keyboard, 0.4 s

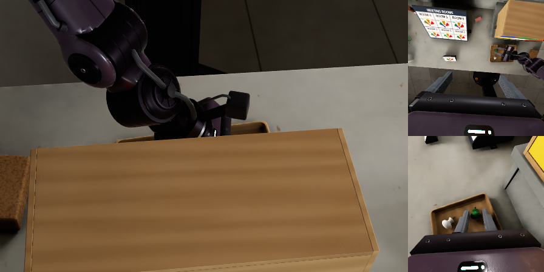R 86 731 483, 64 77 -4, -7 0 -100, 30. L 257 271 533, 0 100 0, -99 0 -11, 110. Camera 754, 3 79 61, 100 -4 0

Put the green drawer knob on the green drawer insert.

R> r4 x30
